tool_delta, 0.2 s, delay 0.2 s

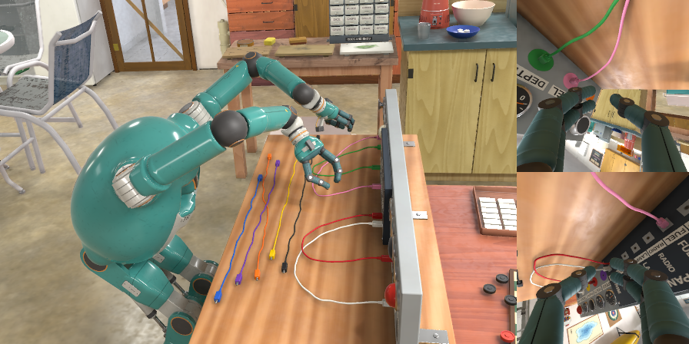R 149 785 1375, 51 69 -52, 85 -30 43, 20, tips 0 -19 145, 12 18 146, -12 18 147. L 249 795 1780, 64 69 33, -66 27 70, 20, tips 0 19 145, 12 -18 147, -12 -18 146. Base. Camera 1717, -4 47 88, 100 8 0

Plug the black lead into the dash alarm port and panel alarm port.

R449416519523490522501t500500500i500500500m500499499 L492552492478490478499t500500499i500500500m500500500 B500500500
